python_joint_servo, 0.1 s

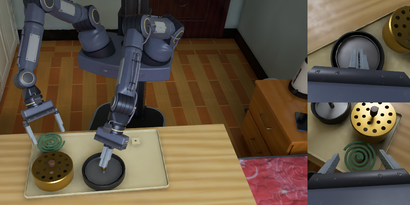R joints 5 51 -6 76 33 33 96, 664 -176 834, 42 46 -78, 74 -68 0, 101. L joints -28 73 -41 59 49 26 141, 746 55 822, 57 -19 -80, -30 -95 0, 2. Torso joints 461. Base. Camera 1510 275 1798, -76 -6 -65, -14 99 7
right.servo_j([0.080, 0.893, -0.105, 1.324, 0.574, 0.576, 1.673])
right.gripper.move(0.101)
left.servo_j([-0.489, 1.271, -0.723, 1.037, 0.854, 0.462, 2.468])
left.gripper.move(0.002)
torso.move(0.461)
base.move(0.000, 0.000, 0.000)

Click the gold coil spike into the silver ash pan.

right.servo_j([0.080, 0.894, -0.106, 1.322, 0.573, 0.577, 1.674])
left.servo_j([-0.480, 1.282, -0.712, 1.036, 0.859, 0.447, 2.457])
left.gripper.move(0.000)
